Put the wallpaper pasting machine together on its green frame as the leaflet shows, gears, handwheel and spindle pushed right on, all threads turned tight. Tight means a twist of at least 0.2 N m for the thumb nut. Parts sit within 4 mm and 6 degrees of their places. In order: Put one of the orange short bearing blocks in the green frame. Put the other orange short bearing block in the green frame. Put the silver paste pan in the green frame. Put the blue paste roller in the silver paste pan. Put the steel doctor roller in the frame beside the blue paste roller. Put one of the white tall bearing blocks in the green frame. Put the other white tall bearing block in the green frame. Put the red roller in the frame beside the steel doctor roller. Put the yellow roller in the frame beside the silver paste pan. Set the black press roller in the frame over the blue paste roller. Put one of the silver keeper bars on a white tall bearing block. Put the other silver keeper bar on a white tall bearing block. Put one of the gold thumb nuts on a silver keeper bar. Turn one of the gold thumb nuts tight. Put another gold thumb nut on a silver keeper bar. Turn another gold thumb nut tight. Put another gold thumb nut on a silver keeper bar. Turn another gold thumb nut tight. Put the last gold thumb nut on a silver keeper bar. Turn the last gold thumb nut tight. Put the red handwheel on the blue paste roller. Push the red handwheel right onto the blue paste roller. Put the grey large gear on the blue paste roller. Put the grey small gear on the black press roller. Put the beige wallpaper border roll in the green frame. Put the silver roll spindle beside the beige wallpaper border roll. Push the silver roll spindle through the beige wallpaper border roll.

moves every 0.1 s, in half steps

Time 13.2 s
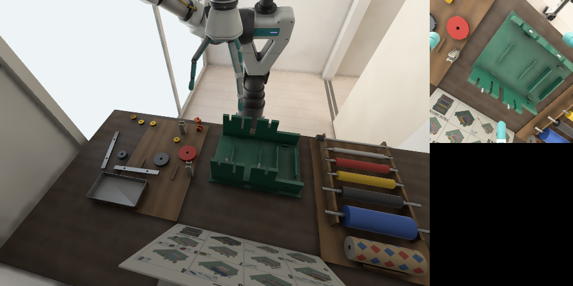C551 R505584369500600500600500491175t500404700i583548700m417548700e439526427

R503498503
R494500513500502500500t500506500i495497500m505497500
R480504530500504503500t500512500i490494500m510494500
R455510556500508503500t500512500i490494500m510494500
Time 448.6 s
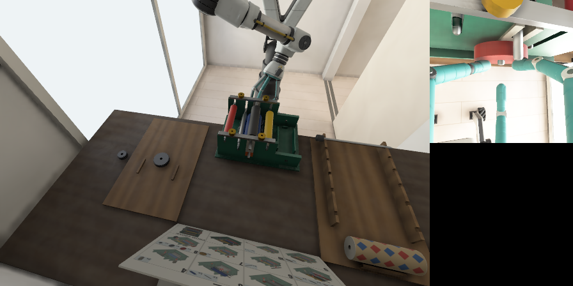C551 R543648419459582460424493564034t500477699i520512700m480511700e497543436

R501498496
hold
hold
R504494511
R506484524i501499500
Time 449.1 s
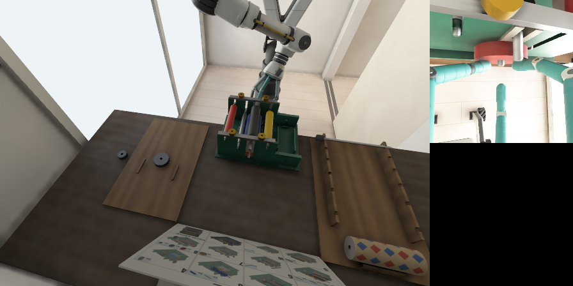C551 R543647419459582460424493564034t500477699i520512700m480511700e497543436

R510460537
R512432542
R511402533e493434515
R508380525
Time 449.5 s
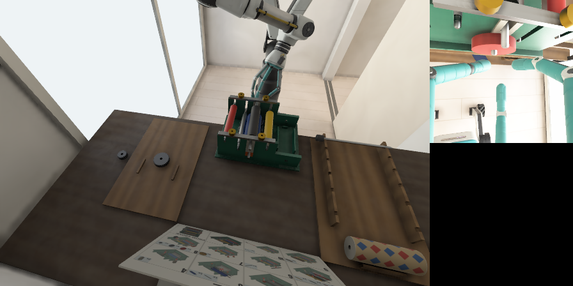C551 R544636425460582460423494564034t500477699i521511700m480511700e497538436

R504370514
R504370508
R503390503
R502416501
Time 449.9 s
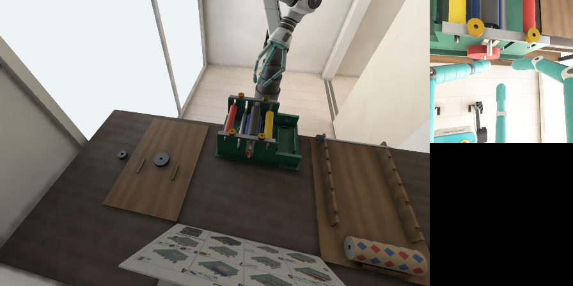C551 R544617426460582460423494564034t500477699i521511700m480511700e493524441

R502450501
R503474500
hold
hold
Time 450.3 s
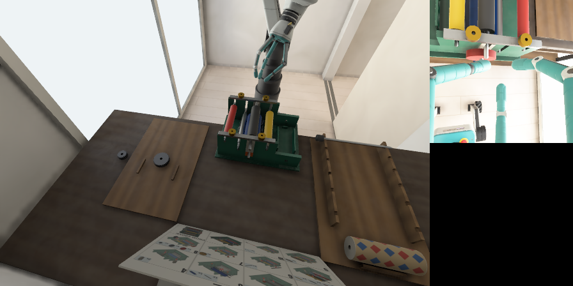C551 R544612426459582460423493564034t500477699i521511700m480511700e492521443

hold
R503498503
hold
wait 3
R503500503 B503500500
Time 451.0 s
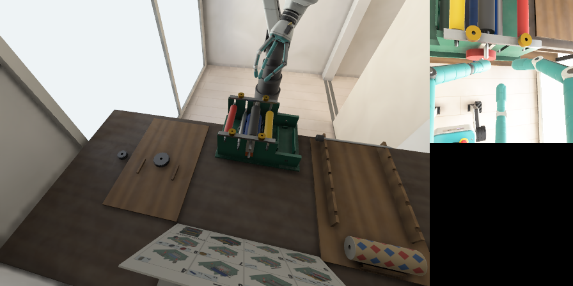C551 R544612426459582460423493564034t500477699i521511700m480511700e492521443

B513500500
B526499499
B540499498
B551499498
